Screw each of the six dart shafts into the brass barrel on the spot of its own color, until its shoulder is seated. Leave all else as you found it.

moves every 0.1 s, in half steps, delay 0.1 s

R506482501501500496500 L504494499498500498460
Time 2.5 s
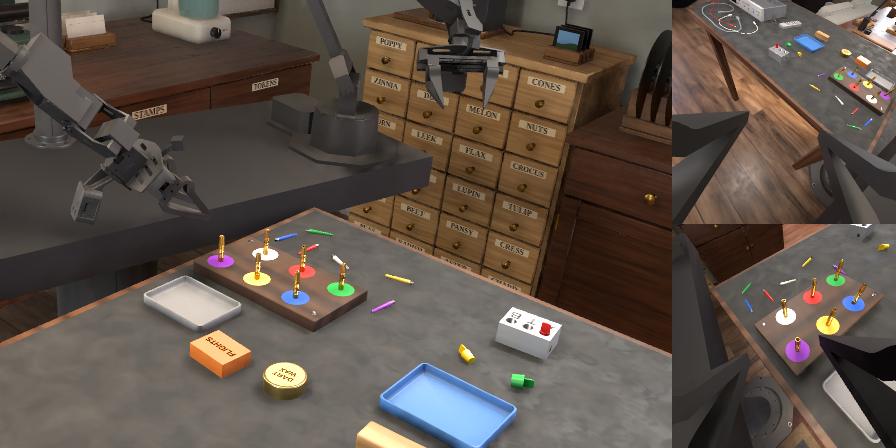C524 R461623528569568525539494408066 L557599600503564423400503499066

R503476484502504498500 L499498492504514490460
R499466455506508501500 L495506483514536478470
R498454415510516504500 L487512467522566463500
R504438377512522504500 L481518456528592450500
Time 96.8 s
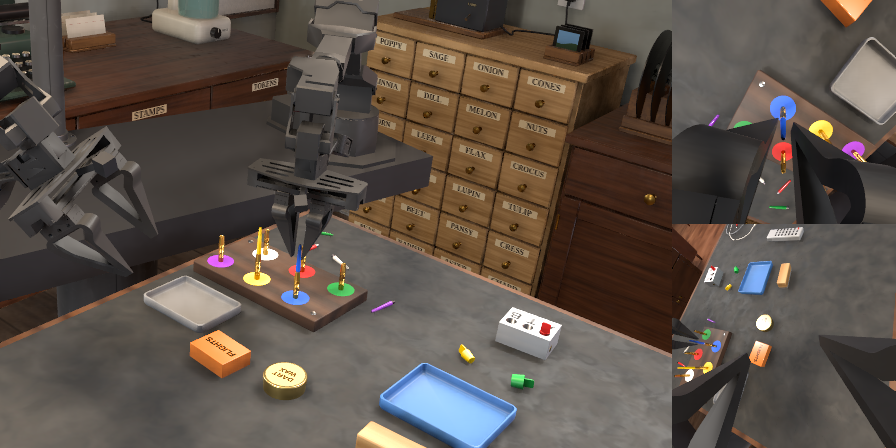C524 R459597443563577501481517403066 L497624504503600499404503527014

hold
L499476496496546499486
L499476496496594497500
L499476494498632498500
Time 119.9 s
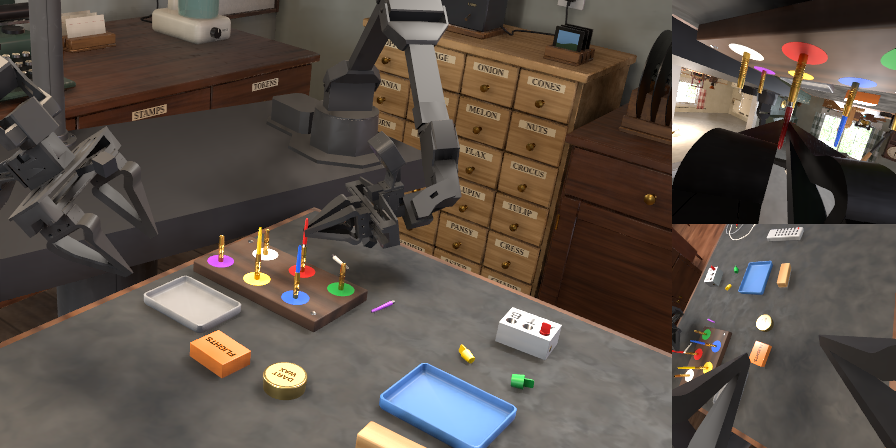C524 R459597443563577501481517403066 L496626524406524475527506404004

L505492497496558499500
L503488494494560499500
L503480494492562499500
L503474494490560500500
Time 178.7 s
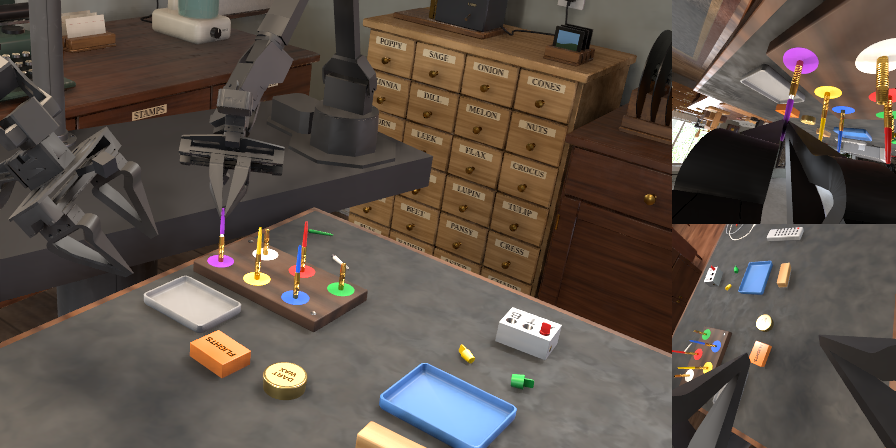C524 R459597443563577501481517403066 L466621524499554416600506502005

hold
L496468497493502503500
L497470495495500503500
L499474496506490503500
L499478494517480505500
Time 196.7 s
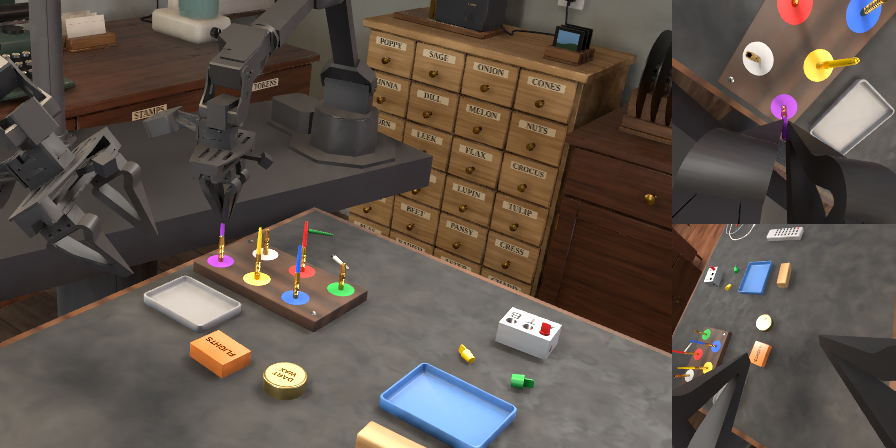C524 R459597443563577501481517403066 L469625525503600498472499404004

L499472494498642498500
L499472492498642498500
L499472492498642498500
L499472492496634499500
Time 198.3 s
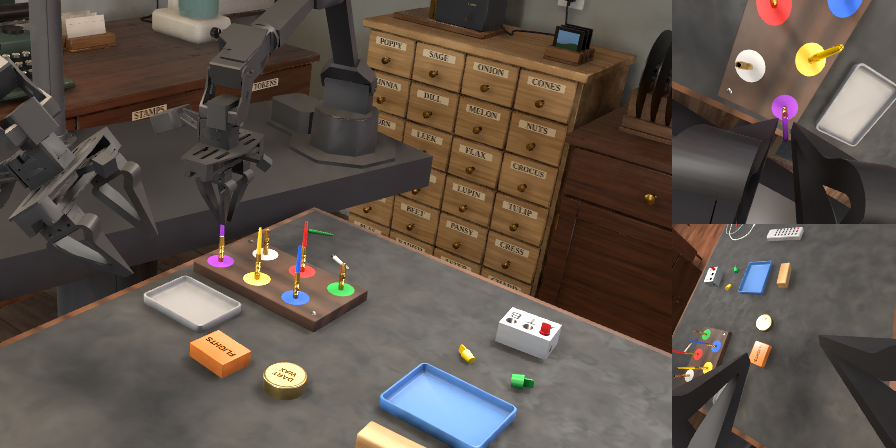C524 R459597443563577501481517403066 L469625525503600499473500404014

L497470491489358506500
L497472491489358506500
L497472491489358506500
L497472491489360506500
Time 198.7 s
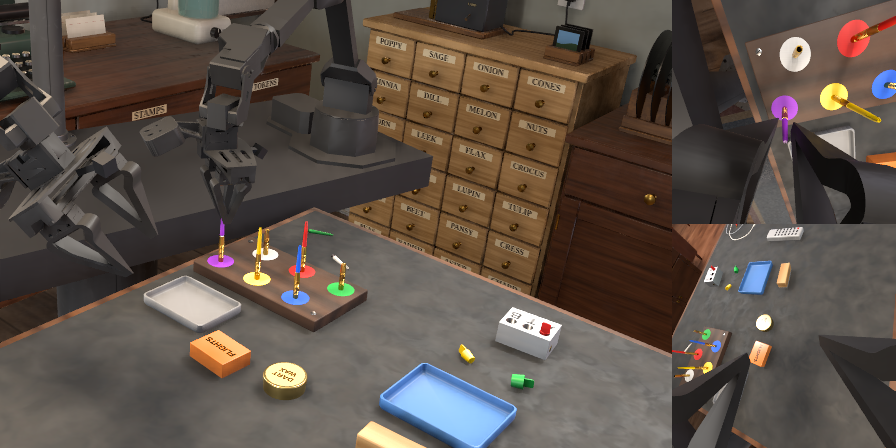C524 R459597443563577501481517403066 L469625525503600499555497417014

L497472491489360506500
L497472491491360507500
L497472491491358507500
L497472491491358507500
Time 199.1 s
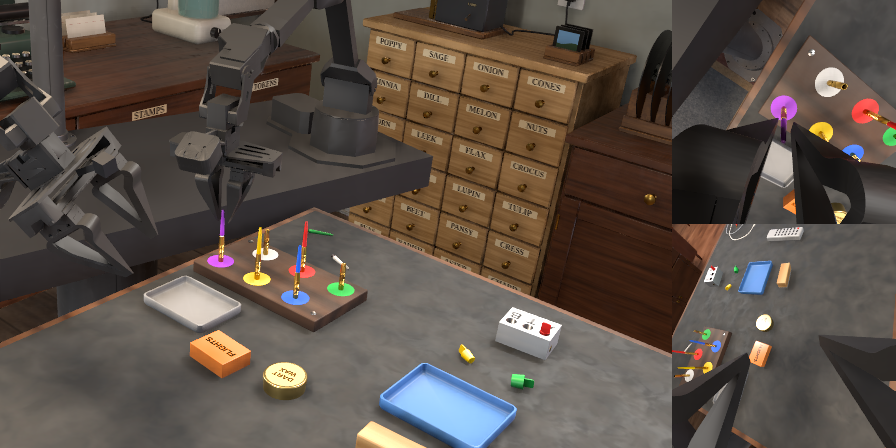C524 R459597443563577501481517403066 L469625525503600499599497486014

L497472491491358507500
L497472491489358506500
L497472491489358506500
L497472491489356506500
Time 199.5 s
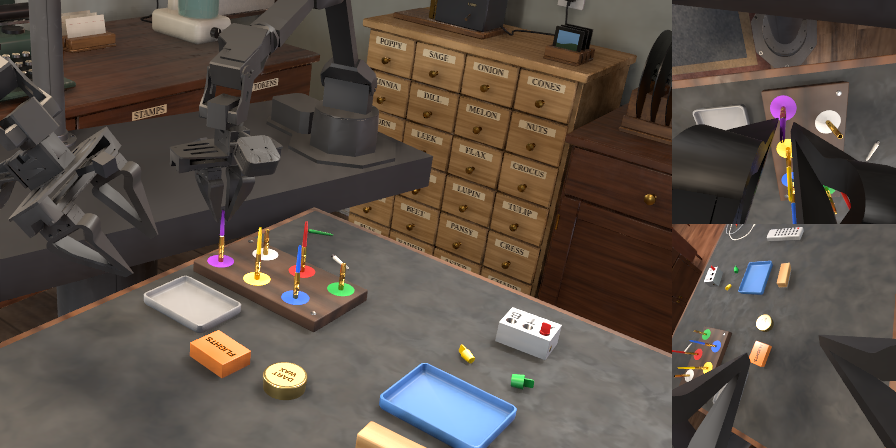C524 R459597443563577501481517403066 L469625525503600499576498566014

L497472493489358506500
L497474493491358507500
L497474493491360507500
L499472494491358507500
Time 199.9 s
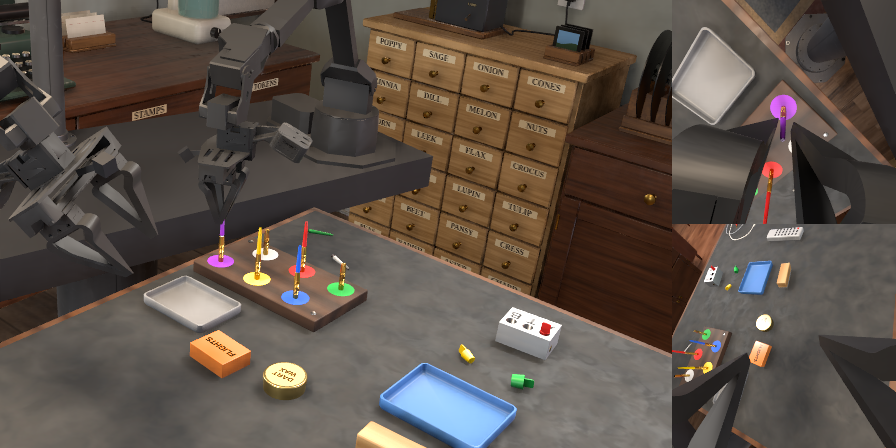C524 R459597443563577501481517403066 L469625525503600499499501600014

L499472494491358507500
L499472494491366507500
L499472494491406505500
hold
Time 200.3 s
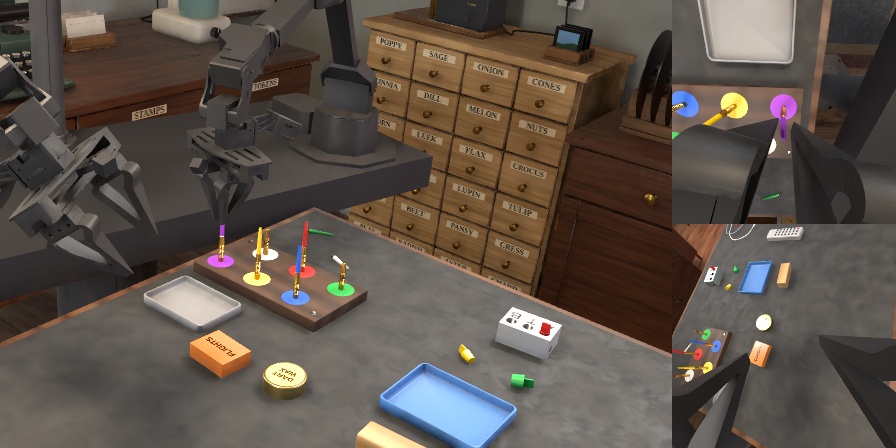C524 R459597443563577501481517403066 L469625525503600499425503566014

L499472494493484503500
hold
L499472494493506503486
L499472494494546501500
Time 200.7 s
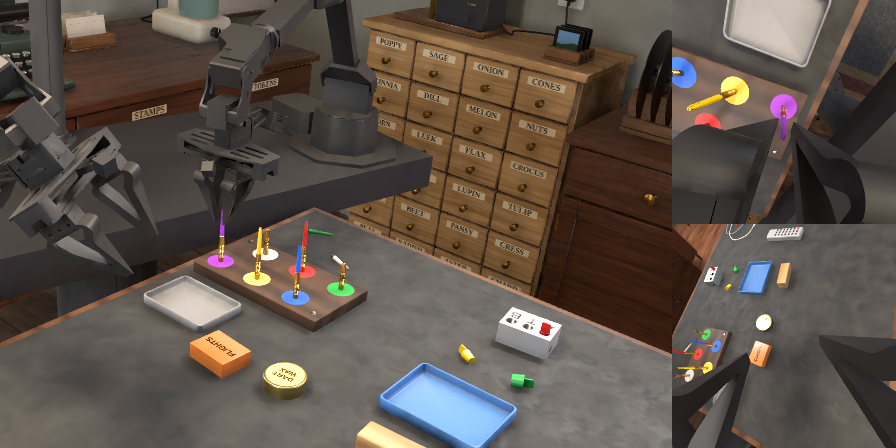C524 R459597443563577501481517403066 L469625525503600499413503549014

L499472494496592499500
L499472494496626499500
L497474493496638497500
L497472493498642498500
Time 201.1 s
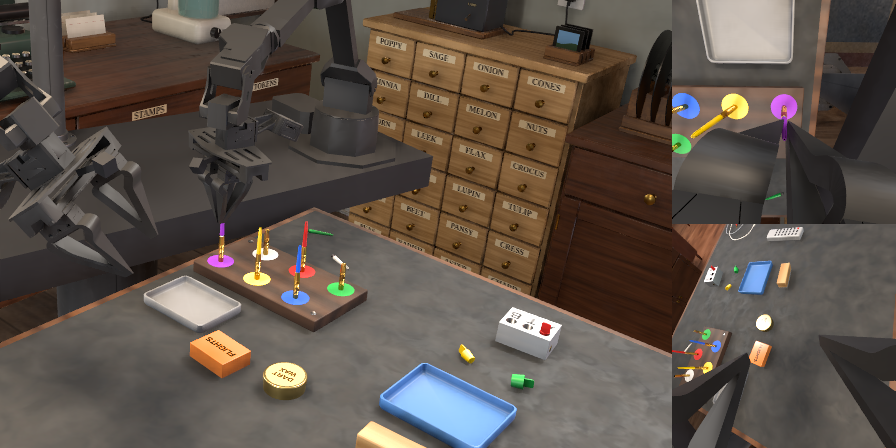C524 R459597443563577501481517403066 L469625525503600499441503581004

L497472493498642498500
L497472493498642498500
L497472493498642498500
L497472495498642498500
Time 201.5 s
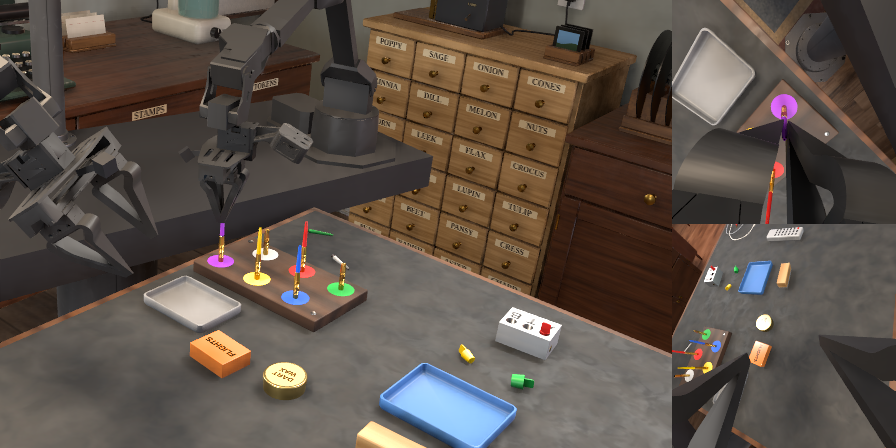C524 R459597443563577501481517403066 L469625524503600498522501598004

L497472495498642498500
L497472495498642498500
L497472495498642498500
L497472495498642498500
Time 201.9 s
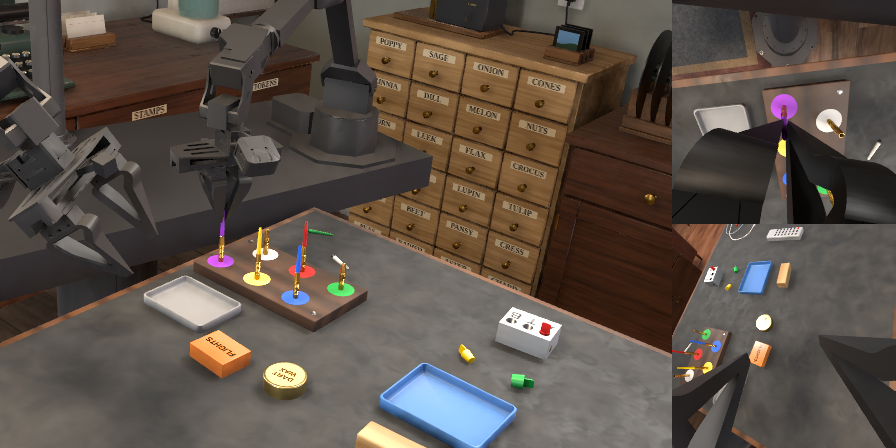C524 R459597443563577501481517403066 L469625524503600498588498547004

L497470495498642498500
L497470495498642498500
L499470496498642498500
L499470496498642498500
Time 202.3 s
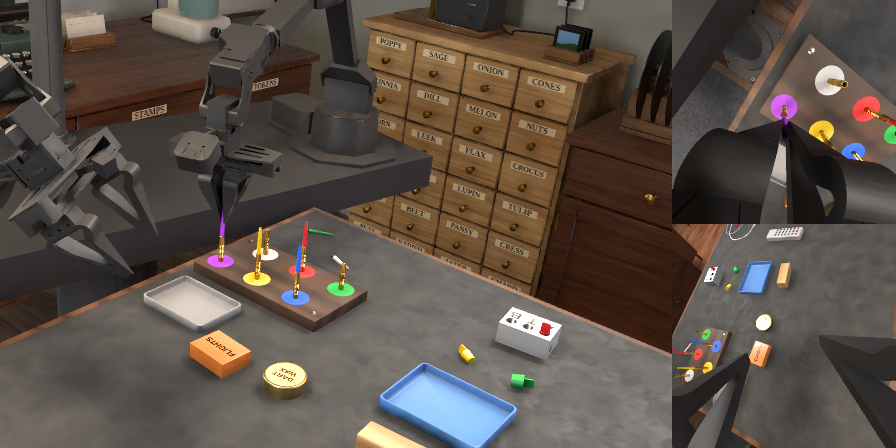C524 R459597443563577501481517403066 L469625524503600498593497465004

L499470494498642498500
L499470494498642498500
L499470494498642498500
L499470494498640498500
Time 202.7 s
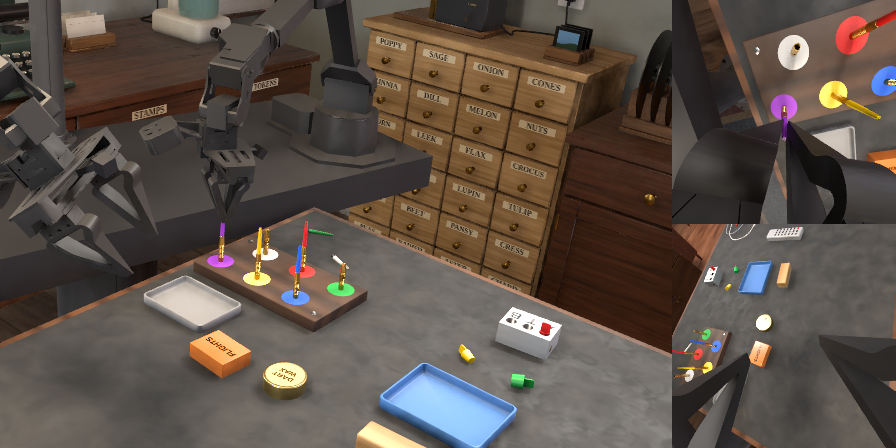C524 R459597443563577501481517403066 L469625524503600498534497406004

L501470494498640498500
L501470494498642498500
L499470492498642498500
L499470492498642498500
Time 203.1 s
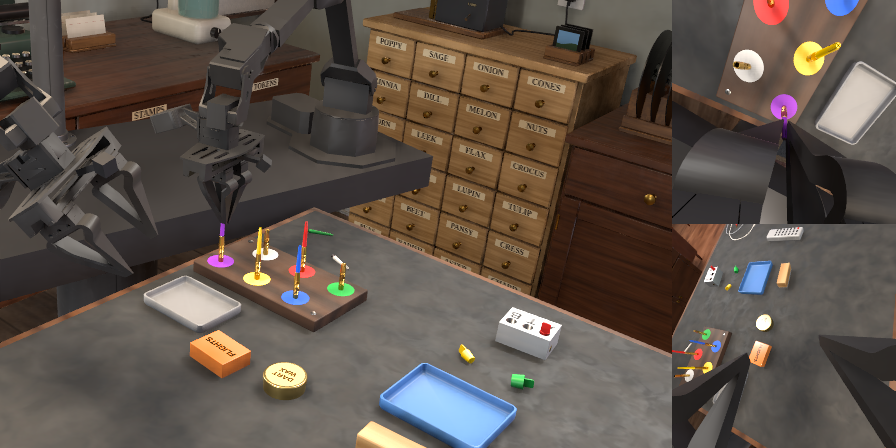C524 R459597443563577501481517403066 L469625525503600498452500412004

L499470492498640498500
L499470492498640498500
L499470492496634499500
L499470492496594499500
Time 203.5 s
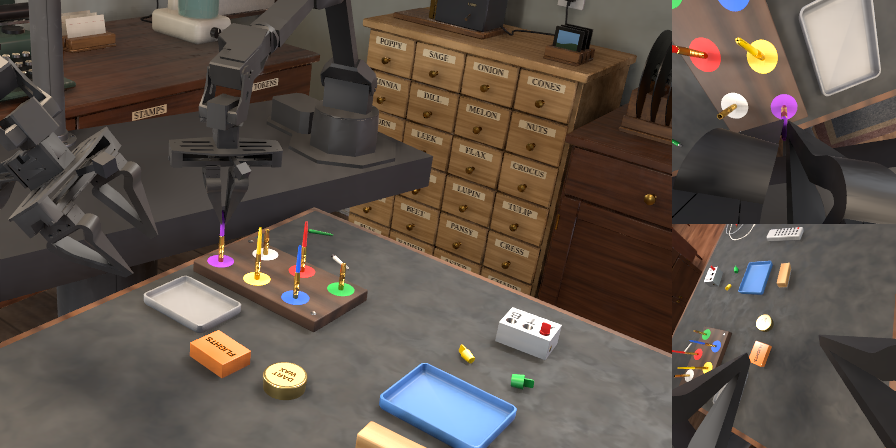C524 R459597443563577501481517403066 L469625525503600499402503478004

L499470492494540501510
L500470490493468503500
L498470489491412505500
L500470490491374507500
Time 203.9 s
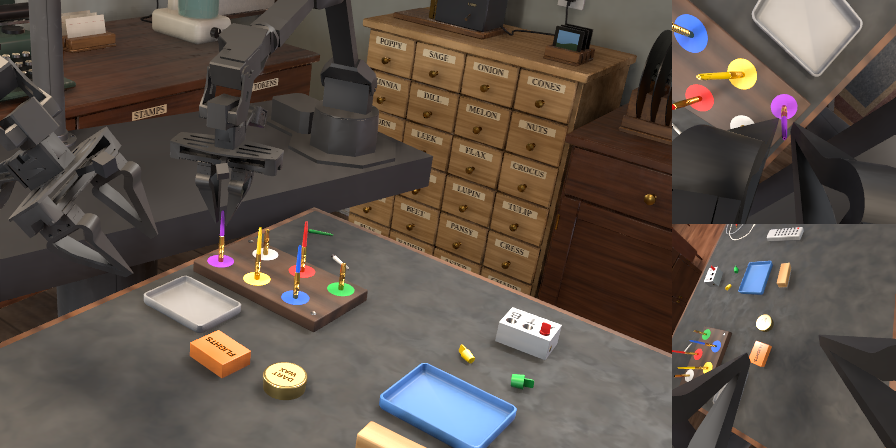C524 R459597443563577501481517403066 L469625525503600499401503513014

L500472490491360507500
L499472492491358507500
L499474492491356507500
L499472492489358506500
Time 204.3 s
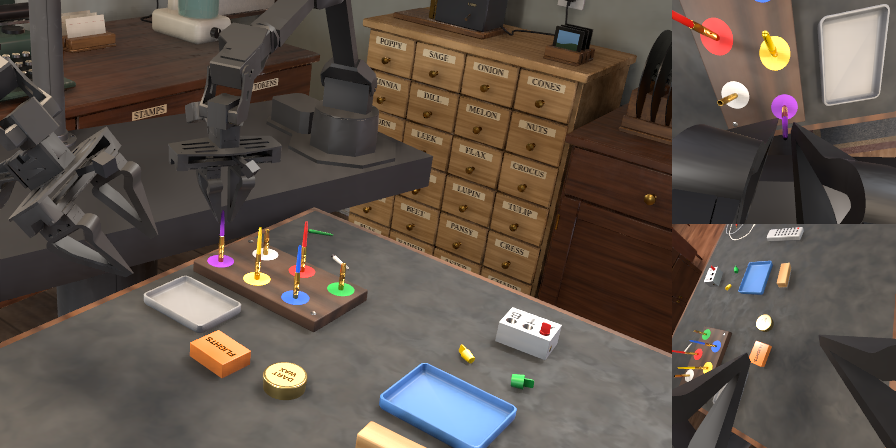C524 R459597443563577501481517403066 L469625525503600499421502439014

L499472492489358506500
L499472492491358507500
L499472492491358507500
L499472492491358507500
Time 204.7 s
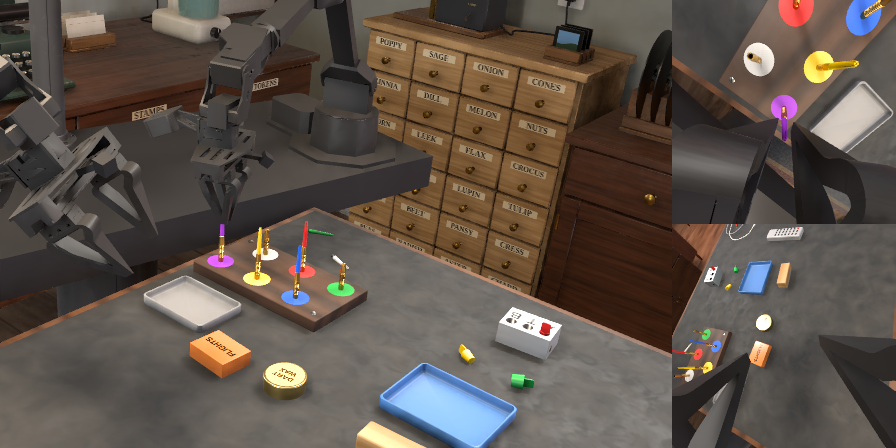C524 R459597443563577501481517403066 L469625525503600499494499400014

L499472492491358507500
L499472492491356507500
L499474492491356507500
L499474494491358507500
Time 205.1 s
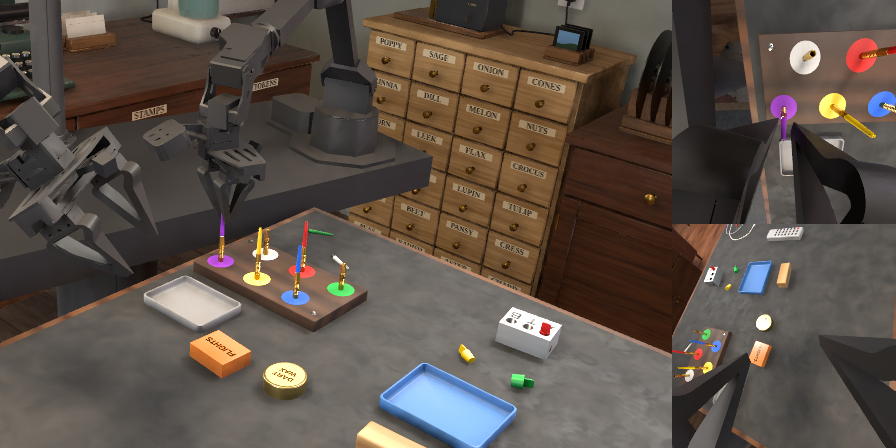C524 R459597443563577501481517403066 L469625525503600499571497430014

L497474493491358507500
L497474491491358507500
L497474491491358507500
L497474491491358507500
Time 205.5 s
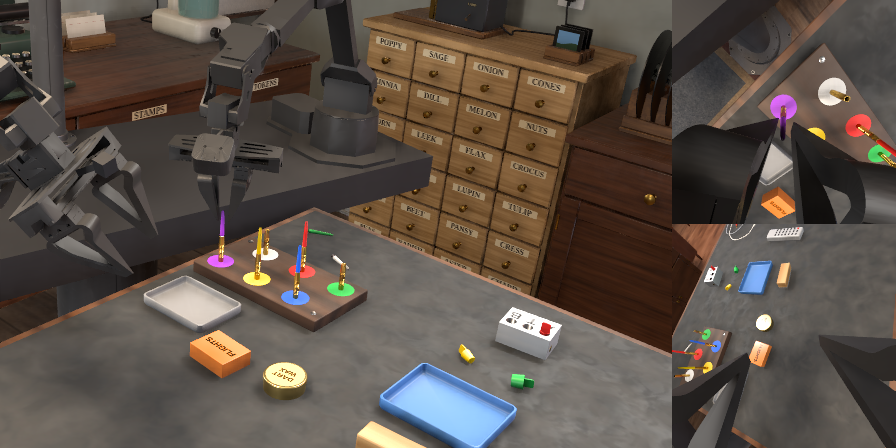C524 R459597443563577501481517403066 L469625525503600499600497508014

L497474491491358507500
L495474491491358507500
L495474491491358507500
L495474493491358507500
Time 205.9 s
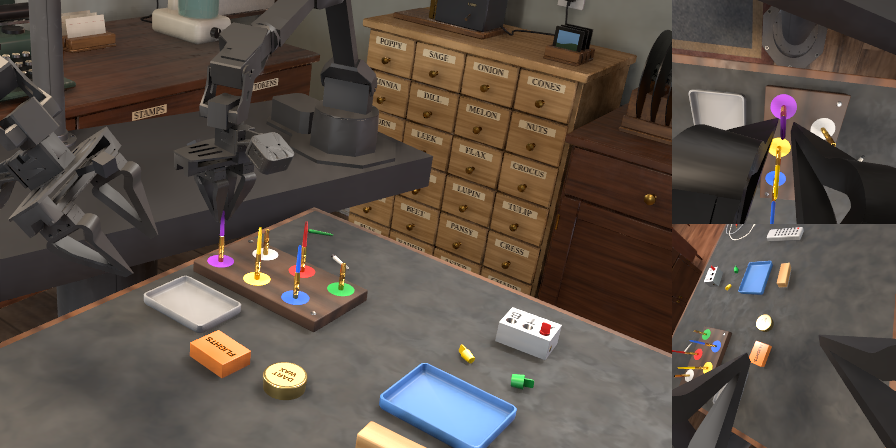C524 R459597443563577501481517403066 L469625525503600499560499580014

L495474493491358507500
L495474493491358507500
L497474493491358507500
L497474493491358507500
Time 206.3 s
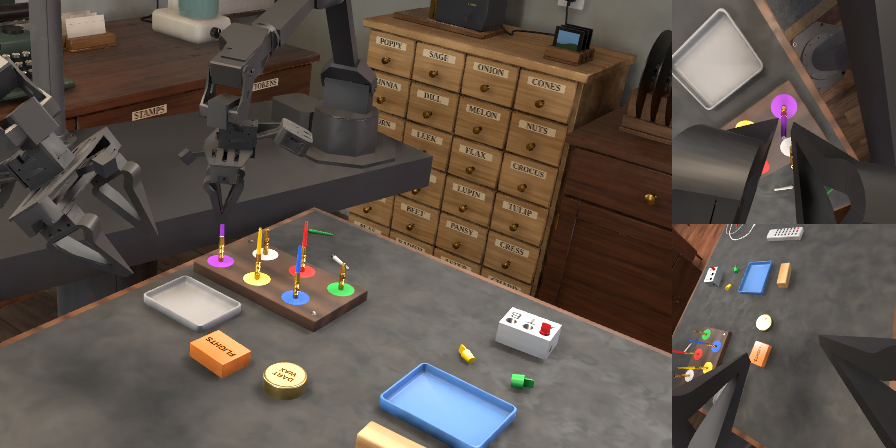C524 R459597443563577501481517403066 L469625525503600499478502598014

L497476493491366507500
L497476493491406505500
hold
L497476493493484503500
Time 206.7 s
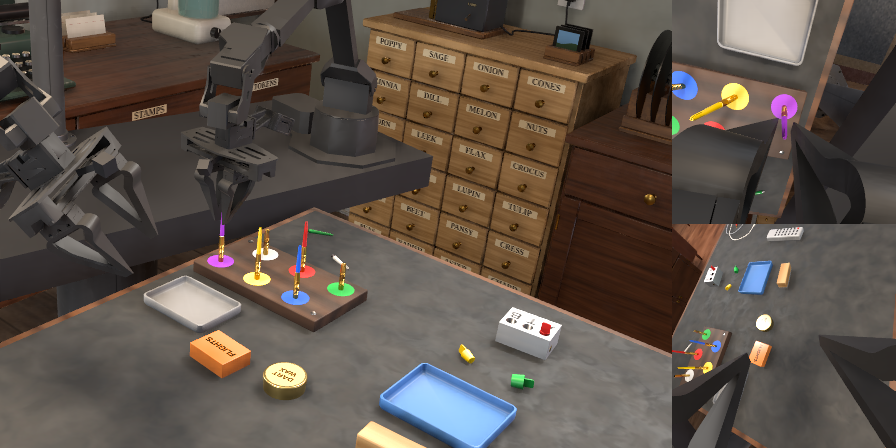C524 R459597443563577501481517403066 L469625525503600499416503554014

hold
hold
L497476493496546501486
L497474493496594499500
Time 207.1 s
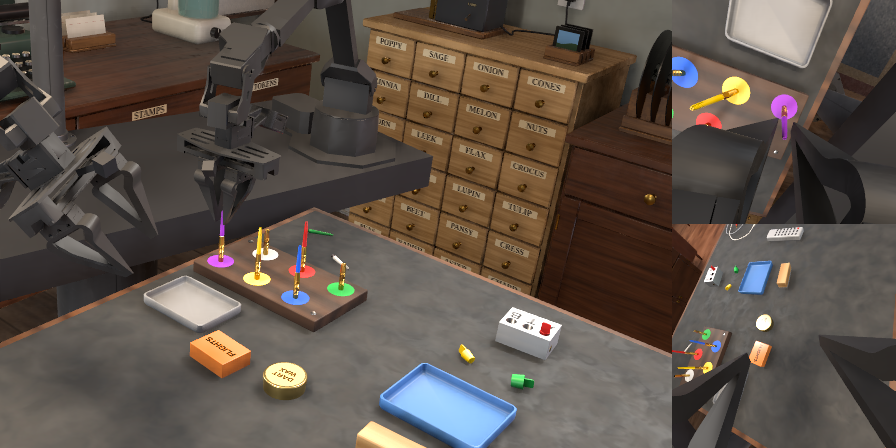C524 R459597443563577501481517403066 L469625524503600499413503549014

L497474493496632497500
L497474493498640498500
L499474494498642498500
L499472496498642498500
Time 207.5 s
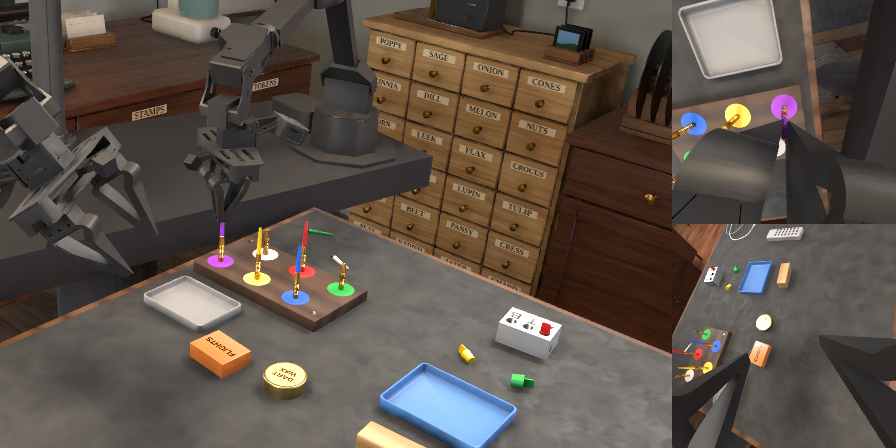C524 R459597443563577501481517403066 L469625524503600498459503591003

L499472496498642498500
L497472493498642498500
L497472493498642498500
L499472494498642498500
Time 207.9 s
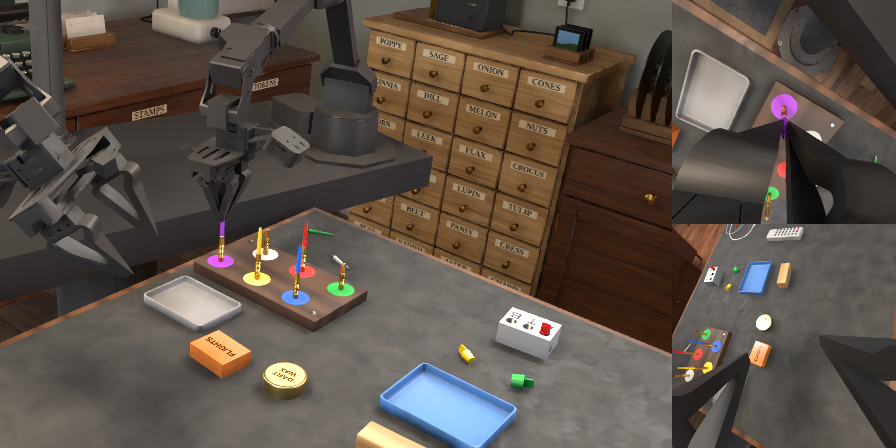C524 R459597443563577501481517403066 L469625524503600498542500591003

L499472494498642498500
L499472494498642498500
L499472494498642498500
L499472494498642498500
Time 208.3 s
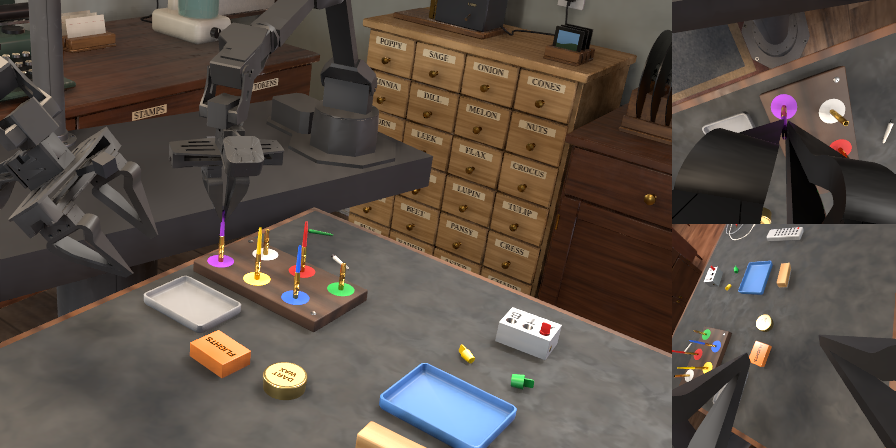C524 R459597443563577501481517403066 L469625524503600498596498527003

L499472494498642498500
L499472494498642498500
L499474494498642498500
L499474494498642498500
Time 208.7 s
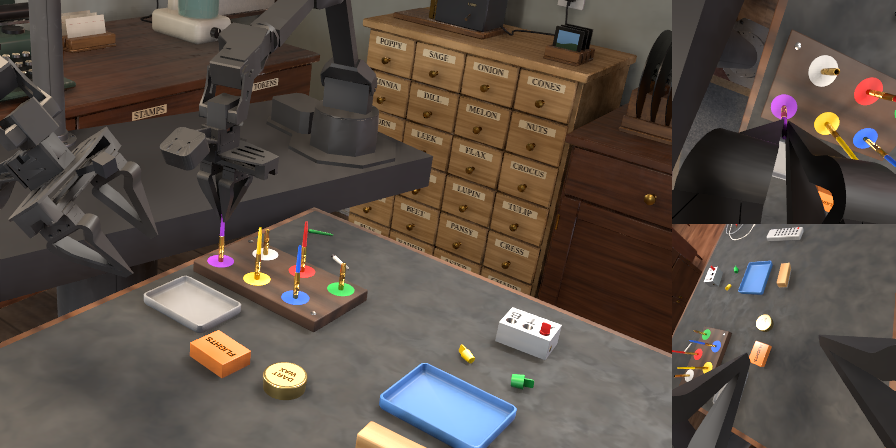C524 R459597443563577501481517403066 L469625524503600498584497445003

L499474494498642498500
L499474494498642498500
L499474494498642498500
L497474493498640498500
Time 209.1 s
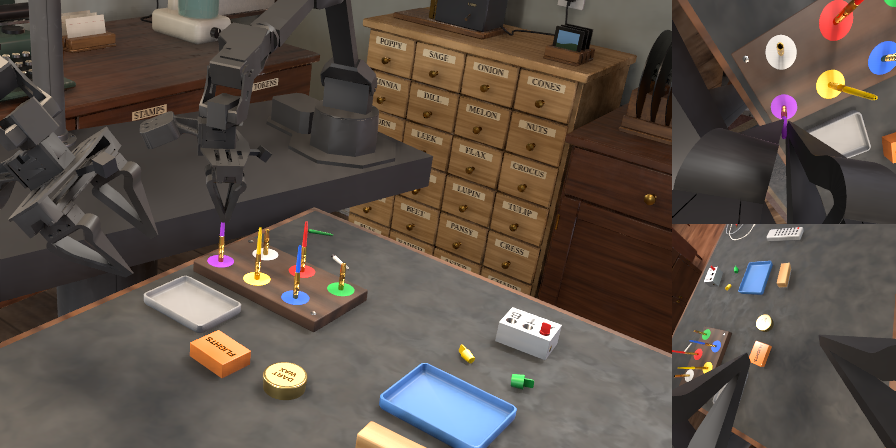C524 R459597443563577501481517403066 L469625525503600498513498401004

L499474494498640498500
L499474492498642498500
L499474492498642498500
L499474494498642498500
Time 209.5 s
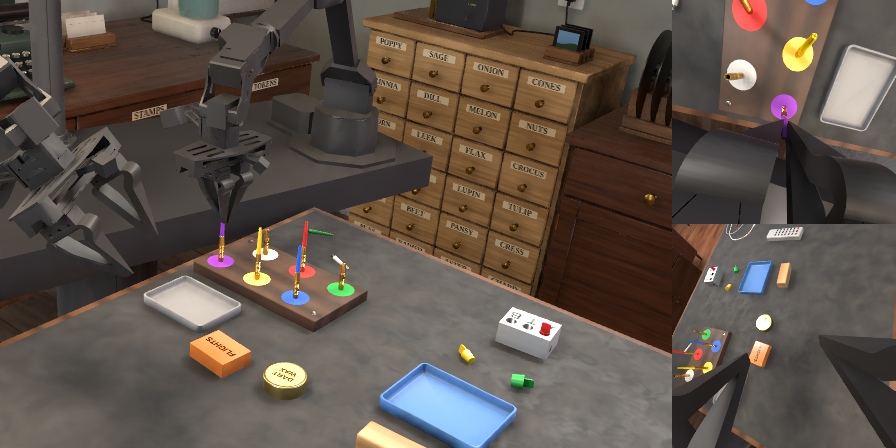C524 R459597443563577501481517403066 L469625525503600499434501424004

L499474494498642498500
L499474494496634497500
L499474494496594499500
L499474494494542501510
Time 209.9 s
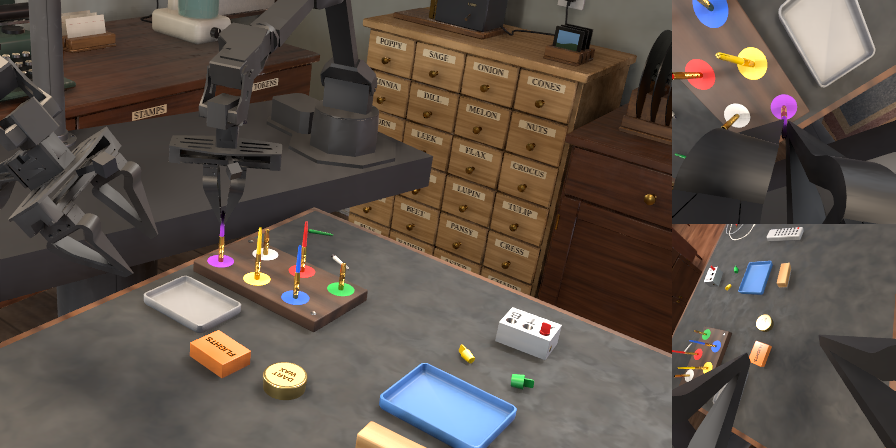C524 R459597443563577501481517403066 L469625525503600499400503499004

L499472494493470503500
L499472494491412505500
L499472494491376507500
L499472494491364507500
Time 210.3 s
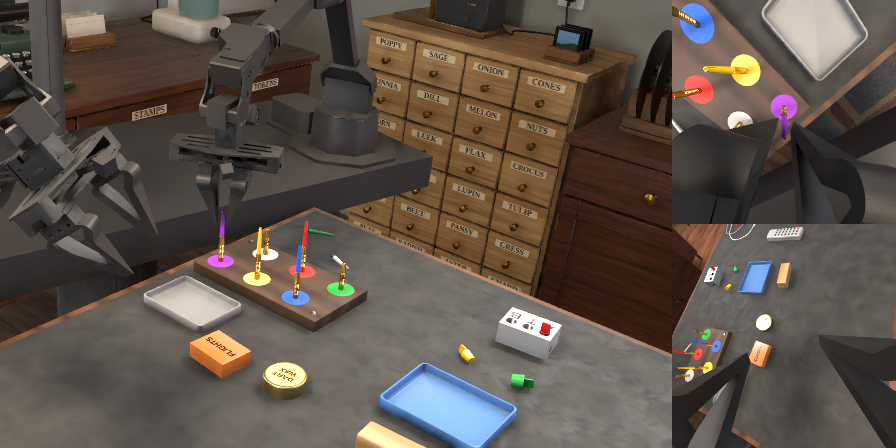C524 R459597443563577501481517403066 L469625525503600498400503497014

L499472494491362507500
L499472494491362507500
L499472494491362507500
L499472494491362507500
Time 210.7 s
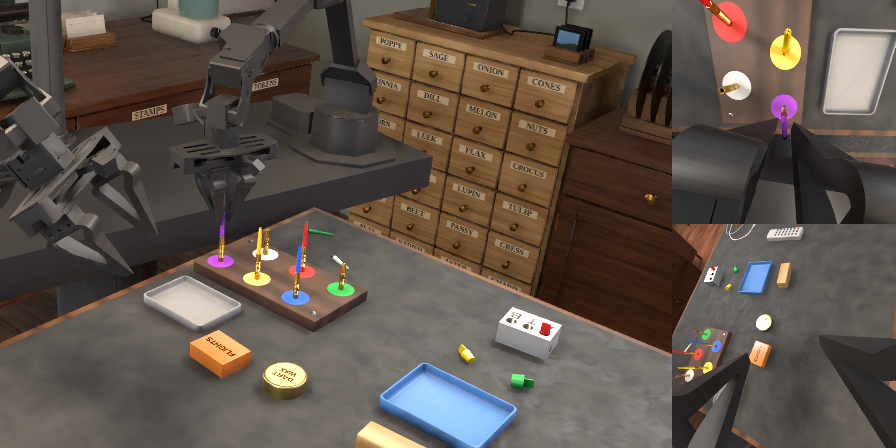C524 R459597443563577501481517403066 L469625525503600498434501425014

L499472494491362507500
L499472494491360507500
L499472494491360507500
L499472494491362507500
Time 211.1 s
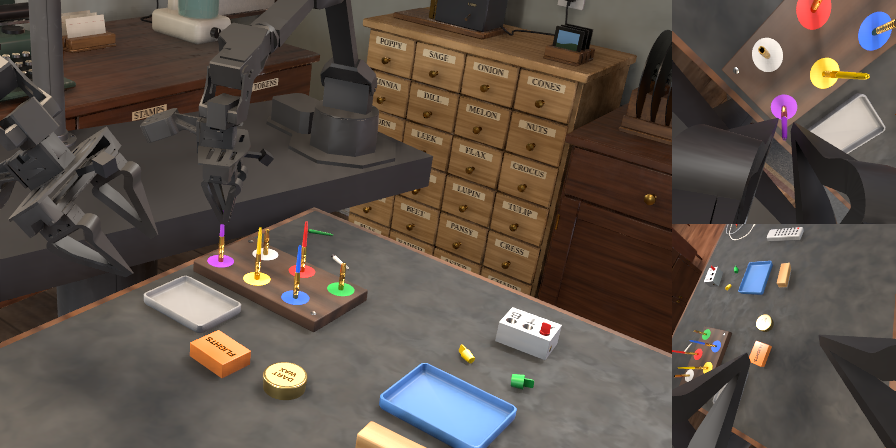C524 R459597443563577501481517403066 L469625525503600498511498401014

L499472494491362507500
L499472494491362507500
L499472494491360507500
L499472494491362507500
